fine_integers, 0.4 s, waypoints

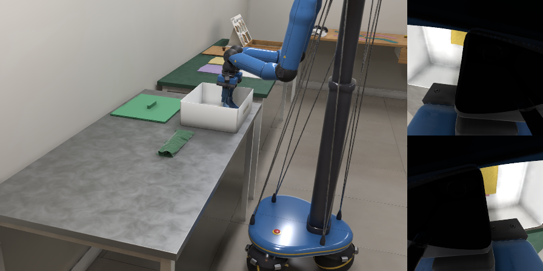R 433 -51 930, 9 0 -100, 100 0 9, 4. L 432 56 930, 9 0 -100, -100 0 -9, 3. Base. Camera -86 2126 1612, 27 -88 -38, -95 -30 4
43312,-5059,93008,21722,21826,938,366,43224,5637,93014,-21802,21732,-923,295,0,0,0

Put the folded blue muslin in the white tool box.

48604,-5104,89005,22350,22318,-147,572,48502,5757,88996,-22307,22265,113,0,1,-11,-1
